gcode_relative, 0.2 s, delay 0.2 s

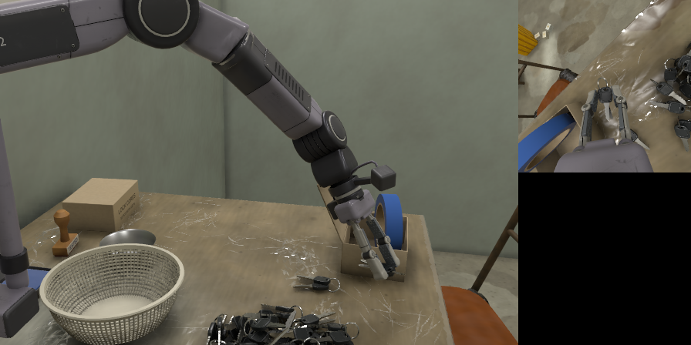R 314 -556 70, -19 -51 -84, -88 47 -9, 24. Camera -337 -509 437, 92 19 -35, 20 -98 0

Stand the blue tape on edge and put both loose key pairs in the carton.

G91 G1 X10.0 Y5.5 Z13.4 A-1.2 B-1.4 C7.7 S0.0
